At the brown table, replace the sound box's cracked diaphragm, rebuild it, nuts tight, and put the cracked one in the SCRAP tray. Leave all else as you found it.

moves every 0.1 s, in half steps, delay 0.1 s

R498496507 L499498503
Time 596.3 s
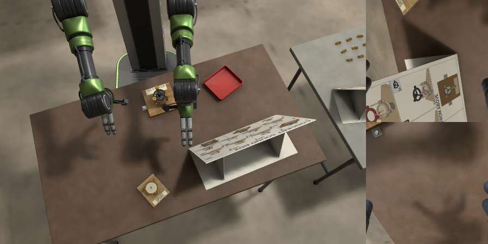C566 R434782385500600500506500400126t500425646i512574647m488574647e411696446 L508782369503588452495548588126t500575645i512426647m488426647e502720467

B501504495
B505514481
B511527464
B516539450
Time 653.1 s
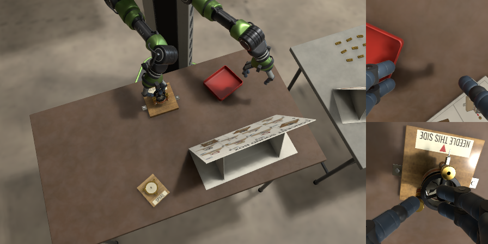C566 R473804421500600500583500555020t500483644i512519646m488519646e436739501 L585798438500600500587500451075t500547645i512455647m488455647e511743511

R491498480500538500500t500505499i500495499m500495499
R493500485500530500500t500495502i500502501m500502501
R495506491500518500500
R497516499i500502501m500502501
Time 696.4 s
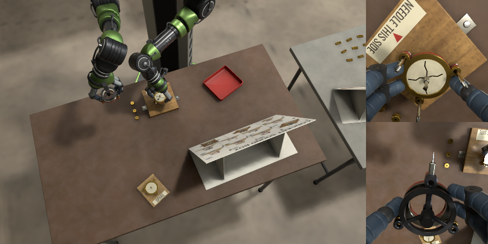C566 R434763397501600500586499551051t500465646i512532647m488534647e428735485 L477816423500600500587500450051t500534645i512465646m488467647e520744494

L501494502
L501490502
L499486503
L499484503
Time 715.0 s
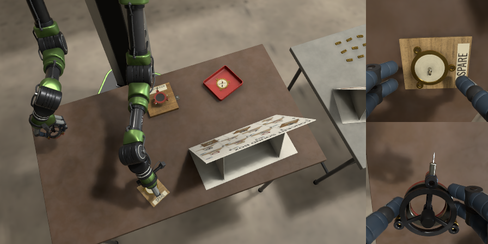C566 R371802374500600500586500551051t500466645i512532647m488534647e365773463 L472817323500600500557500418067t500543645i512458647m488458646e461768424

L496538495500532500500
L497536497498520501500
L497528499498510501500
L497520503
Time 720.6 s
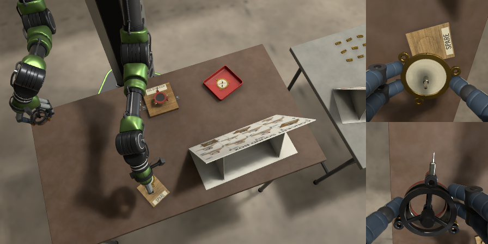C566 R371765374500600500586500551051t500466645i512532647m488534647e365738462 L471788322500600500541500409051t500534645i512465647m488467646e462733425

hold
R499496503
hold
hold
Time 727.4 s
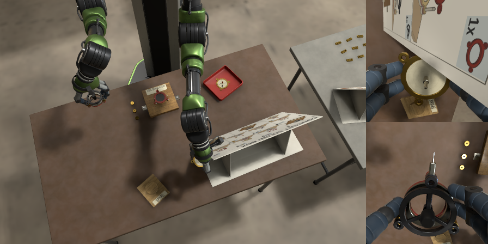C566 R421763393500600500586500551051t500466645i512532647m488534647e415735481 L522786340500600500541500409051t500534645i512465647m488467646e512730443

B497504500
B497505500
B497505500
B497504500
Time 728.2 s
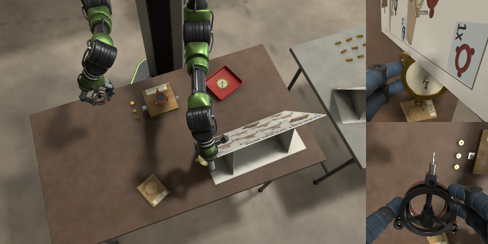C566 R426763394500600500586500551051t500466645i512532647m488534647e420735483 L526786342500600500541500409051t500534645i512465647m488467646e517730445

B497504500
B498503500
B498503501
B498503501
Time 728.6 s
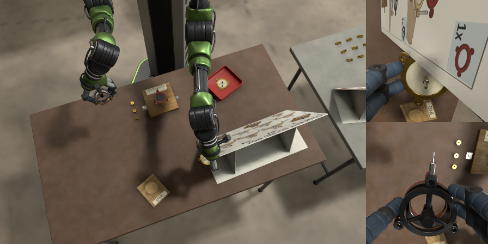C566 R428763395500600500586500551051t500466645i512532647m488534647e421735484 L528786342500600500541500409051t500534645i512465647m488467646e519730445

B498503500
B498503499
B498503500
hold
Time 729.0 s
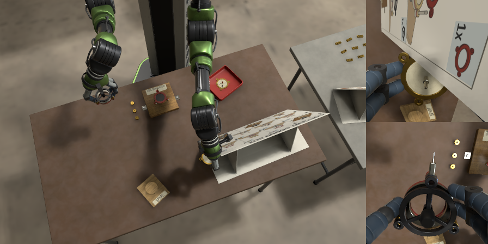C566 R429763396500600500586500551051t500466645i512532647m488534647e423735484 L530786343500600500541500409051t500534645i512465647m488467646e521730446

B499501500
B499502500
hold
B499501500
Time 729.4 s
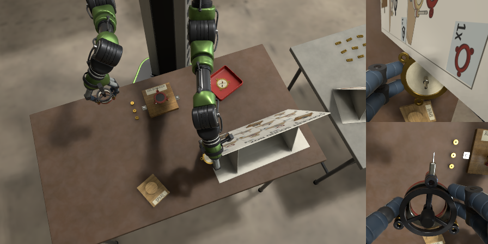C566 R430763396500600500586500551051t500466645i512532647m488534647e424735484 L530786343500600500541500409051t500534645i512465647m488467646e521730446

hold
hold
B499501500
B497504500
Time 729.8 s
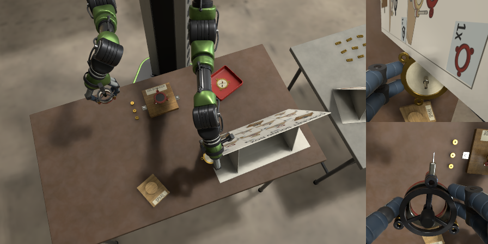C566 R430763396500600500586500551051t500466645i512532647m488534647e424735484 L531786343500600500541500409051t500534645i512465647m488467646e521730446

B496506500
B497505500
hold
hold
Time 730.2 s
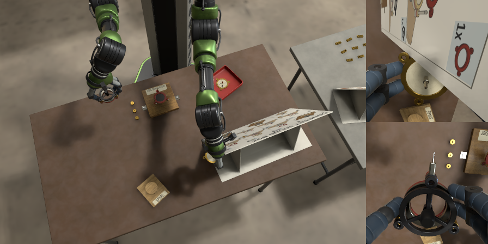C566 R433763397500600500586500551051t500466645i512532647m488534647e427735485 L534786344500600500541500409051t500534645i512465647m488467646e524730447

hold
hold
hold
hold
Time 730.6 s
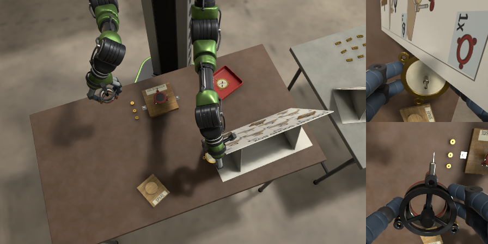C566 R432763397500600500586500551051t500466645i512532647m488534647e427735485 L533786344500600500541500409051t500534645i512465647m488467646e524730447

hold
L490496501
L477498499
L458496494
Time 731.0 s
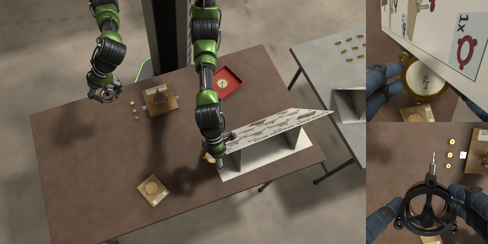C566 R433763397500600500586500551051t500466645i512532647m488534647e427735485 L532786344500600500541500409051t500534645i512465647m488467646e523730447

L448498494
L438498497
L433500507500496500500
L434504529498492501500
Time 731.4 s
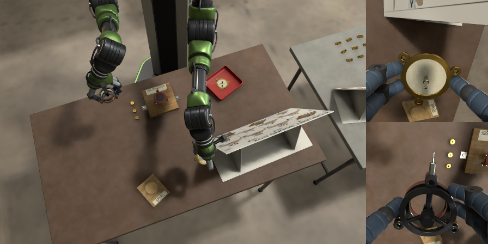C566 R432763397500600500586500551051t500466645i512532647m488534647e427735485 L521786343500600500541500409051t500534645i512465647m488467646e519729446

L436508556498486501500
L441514584500482500500
L442516602500478500500
L442518615500476500500
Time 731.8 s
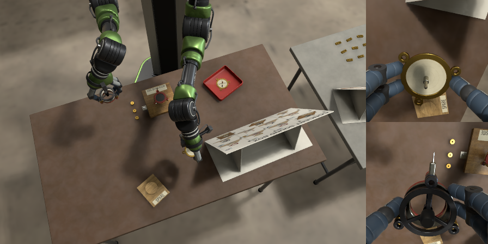C566 R433763397500600500586500551051t500466645i512532647m488534647e427735485 L512788353500600500549500413051t500534645i512465647m488467646e516733453

L441520619500474500500
L441520619502474499500
L443522619502474499500
L443522619502474499500
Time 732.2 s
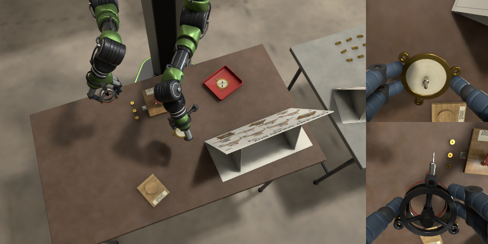C566 R432763397500600500586500551051t500466645i512532647m488534647e427735485 L501792374500600499562499422051t500534645i512465647m488467646e515740469

L441522619502474499500
L441520619502474499500
L441520619501476502500
L443520619501476502500
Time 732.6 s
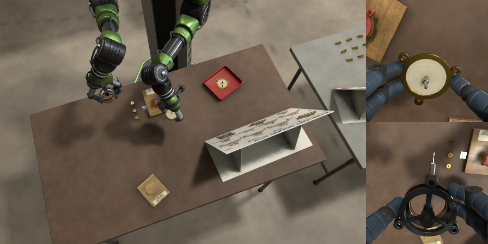C566 R432763397500600500586500551051t500466645i512532647m488534647e427735485 L491796395500600499574499433051t500534645i512465647m488467646e516743483

L444520616503476501500
L449518604502476499500
L456518592502480499500
L464520572503484501500
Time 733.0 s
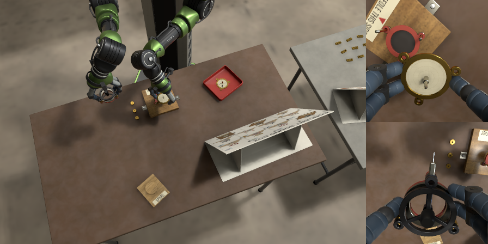C566 R432763397500600500586500551051t500466645i512532647m488534647e427735485 L482800414501600499583499444051t500534645i512465647m488467646e519744493

L473522555503488501500
L485524532
L492522515
L498516507
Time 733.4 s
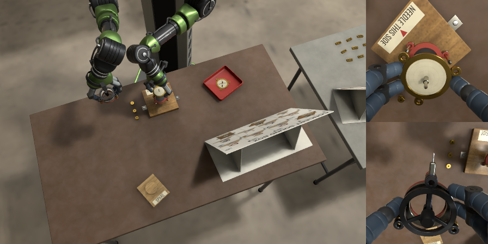C566 R432763397500600500586500551051t500466645i512532647m488534647e427735485 L477804423500600499587499450051t500534645i512465647m488467646e521744495

hold
hold
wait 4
L500498500
hold
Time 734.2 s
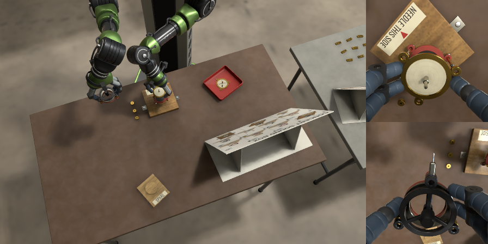C566 R432763397500600500586500551051t500466645i512532647m488534647e427735485 L477805423500600500587500450051t500534645i512465647m488467646e521744495

hold
hold
L501506502503498501500
L500512500505498503500
L500514500505498503500
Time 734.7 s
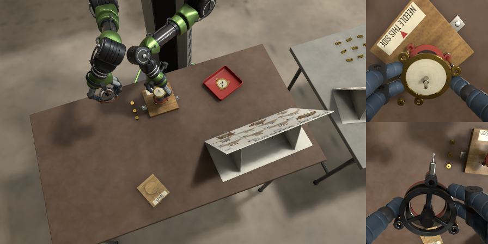C566 R432763397500600500586500551051t500466645i512532647m488534647e427735485 L477806423500600500587500450051t500534645i512465647m488467646e521744495

L500512500
L501510502
L501508504
L501506504
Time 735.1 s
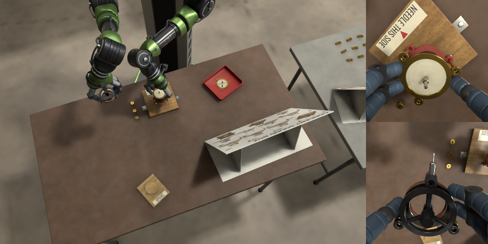C566 R432763397500600500586500551051t500466645i512532647m488534647e427735485 L477808423499600503587502451051t500534645i512465647m488467646e520744494

hold
hold
hold
L501504502
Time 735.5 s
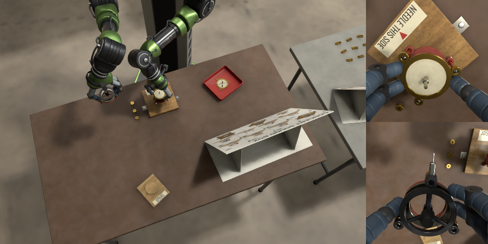C566 R432763397500600500586500551051t500466645i512532647m488534647e427735485 L477809423499600502587502451051t500534645i512465647m488467646e520744494

L501510502
L499516503
L499520503
L499522503
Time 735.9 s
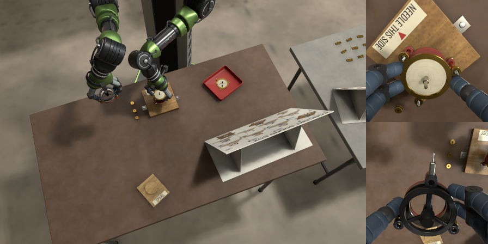C566 R432763397500600500586500551051t500466645i512532647m488534647e427735485 L477811423499600502587502451051t500534645i512465647m488467646e520744494

L501520502
L501518502
L501516502
L501514502
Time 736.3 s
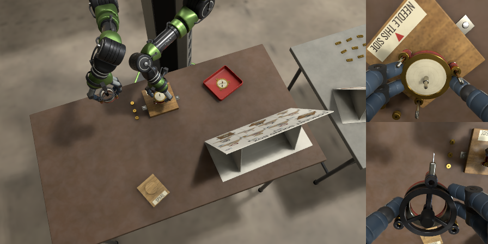C566 R432763397500600500586500551051t500466645i512532647m488534647e427735485 L477815423499600503587502451051t500534645i512465647m488467646e520744494

L501510502
hold
hold
hold
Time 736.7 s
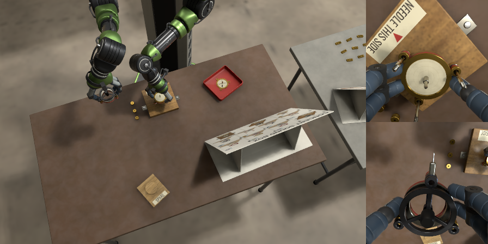C566 R432763397500600500586500551051t500466645i512532647m488534647e427735485 L477817423499600502587502451051t500534645i512465647m488467646e519744494

L499502503500498500500t500497500i500504499m500503500
Lt500501500i500500501m500501500
L499500503500498500500t500501500i500498500m500498500
Lt500502500i500497500m500497500
Lt500503500i500496500m500496500
L501496502t500505500i500495500m500494500
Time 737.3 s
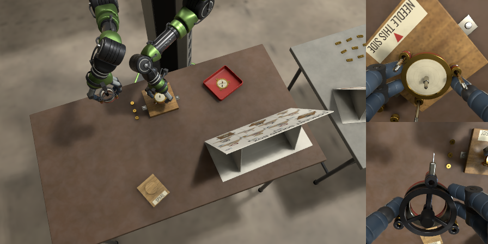C566 R432763397500600500586500551051t500466645i512532647m488534647e427735485 L477817423499600503588502452054t500536645i512463647m488466646e519744493

L501488502497500499500i500498500
L501478504495502497500
L499462504
L501448504
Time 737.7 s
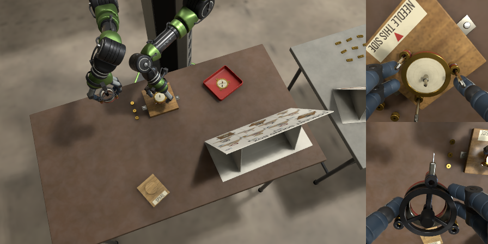C566 R432763397500600500586500551051t500466645i512532647m488534647e427735485 L477815423499600501587501451063t500541645i512460647m488460646e520744494

L501438502
L505438503
L518452503
L533470504500498500500
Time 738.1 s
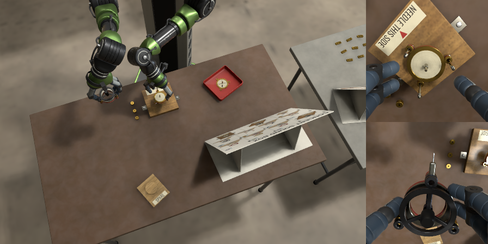C566 R432763397500600500586500551051t500466645i512532647m488534647e427735485 L478804423500600500587500451064t500541645i512460647m488460646e521744496

L556484505
L573492506499496498500
L595496508499494498500
L610498509499494498500
